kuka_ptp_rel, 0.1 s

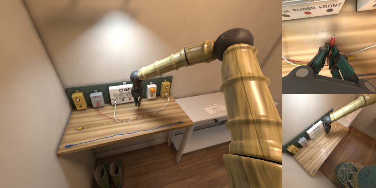R joints 124 29 41 98 -67 -58 75, 796 -171 92, 8 -4 -100, -41 -91 1, 11. Torso joints 641. Camera 136 -23 638, 80 -21 -57, -25 -97 0

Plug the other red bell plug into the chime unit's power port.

PTP_REL {A1 -1.19, A2 -0.36, A3 1.32, A4 -1.07, A5 -0.08, A6 -0.18, A7 -6.49}
GRIP(0.0)
